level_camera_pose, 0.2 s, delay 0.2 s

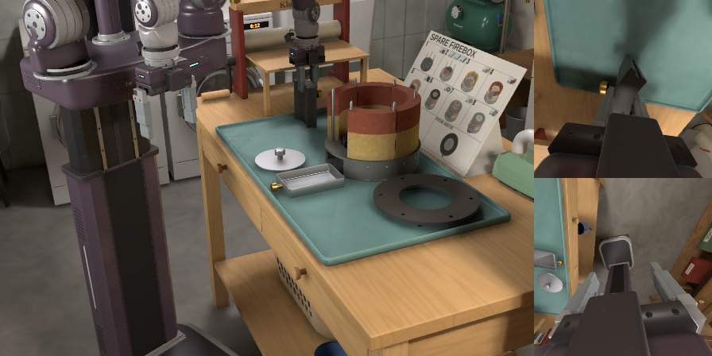R -211 488 1234, 0 100 0, -72 0 -69, 94. L 94 670 1948, 0 100 0, -92 0 -38, 31. Base. Camera 792, -2 45 90, 100 4 0
R447622559500600500428500431094 L523667737500600500408500462031 B500500500

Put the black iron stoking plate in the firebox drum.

L523660737500600500408500461000
